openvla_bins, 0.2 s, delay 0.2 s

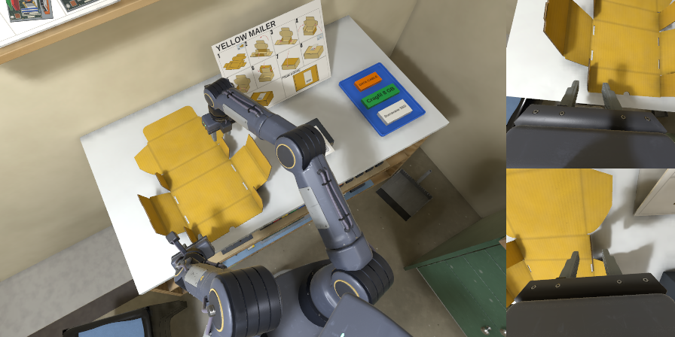R -109 -118 1125, -7 42 91, 85 -45 27, 44. L -180 224 987, -18 -13 97, 85 -52 9, 44. Base. Camera 1078, -3 -40 -92

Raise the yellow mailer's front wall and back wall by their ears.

127 132 140 118 132 125 102 126 129 141 134 122 128 102 128 128 128
